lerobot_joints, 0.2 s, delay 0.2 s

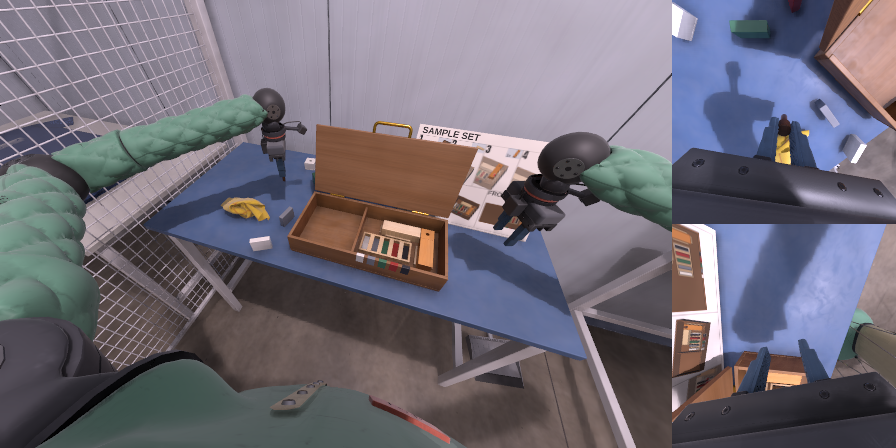R joints 74 70 -73 132 87 -95 137, 566 -321 164, 0 0 -100, -97 -24 0, 40. L joints 73 58 -72 110 82 -97 -20, 734 325 142, 0 1 -100, -94 -34 0, 16. Torso joints 682. Base. Head 12 48. Camera 139 15 590, 66 14 -74, 20 -98 0
{"right_j1.pos": 74.1, "right_j2.pos": 69.9, "right_j3.pos": -72.8, "right_j4.pos": 131.9, "right_j5.pos": 87.1, "right_j6.pos": -94.9, "right_j7.pos": 137.4, "right_grip.pos": 36, "left_j1.pos": 73.5, "left_j2.pos": 57.8, "left_j3.pos": -71.9, "left_j4.pos": 109.7, "left_j5.pos": 82.5, "left_j6.pos": -96.6, "left_j7.pos": -20.0, "left_grip.pos": 15, "t1.pos": 682.0, "forward.pos": 0.0, "left.pos": 0.0, "turn_left.pos": 0.0, "pan.pos": 11.6, "tilt.pos": 47.6}

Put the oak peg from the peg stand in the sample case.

{"right_j1.pos": 74.3, "right_j2.pos": 71.9, "right_j3.pos": -72.2, "right_j4.pos": 131.8, "right_j5.pos": 87.9, "right_j6.pos": -95.0, "right_j7.pos": 143.4, "right_grip.pos": 36, "left_j1.pos": 73.4, "left_j2.pos": 59.4, "left_j3.pos": -72.4, "left_j4.pos": 114.3, "left_j5.pos": 83.2, "left_j6.pos": -95.9, "left_j7.pos": -12.1, "left_grip.pos": 0, "t1.pos": 682.1, "forward.pos": 0.1, "left.pos": 0.0, "turn_left.pos": 0.0, "pan.pos": 11.6, "tilt.pos": 47.5}
